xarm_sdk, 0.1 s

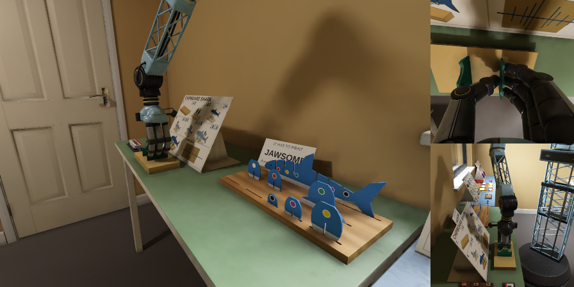R 671 -24 64, -7 -5 -100, -74 -67 9, 3, tips 0 -16 175, 30 11 178, 0 10 177, -30 9 178. Camera -100 -380 298, 96 15 -25, 15 -99 -2
arm.set_servo_cartesian([671.1, -24.3, 64.3, 175.1, 0.2, -47.6])
arm.set_gripper_position(17)
arm.move_thumb(0.0, -16.0, 174.7)
arm.move_index(30.3, 11.5, 177.6)
arm.move_middle(0.0, 10.3, 177.5)
arm.move_ring(-30.3, 9.4, 177.8)

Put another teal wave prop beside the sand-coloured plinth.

arm.set_servo_cartesian([672.2, -24.3, 75.1, 175.7, 0.4, -47.5])
arm.set_gripper_position(146)
arm.move_thumb(0.0, -29.0, 175.7)
arm.move_index(30.3, 23.5, 177.6)
arm.move_middle(0.0, 23.3, 177.5)
arm.move_ring(-30.3, 23.4, 177.8)
